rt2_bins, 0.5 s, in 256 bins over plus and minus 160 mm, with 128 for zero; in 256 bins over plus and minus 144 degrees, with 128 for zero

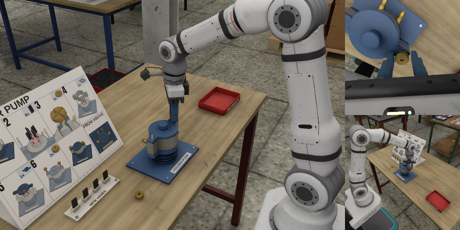R 502 -127 136, 0 0 -100, 55 -83 0, 33. Camera 113 694 725, 36 -76 -55, -90 -44 0

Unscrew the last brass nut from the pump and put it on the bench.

0 128 128 128 128 128 79 178
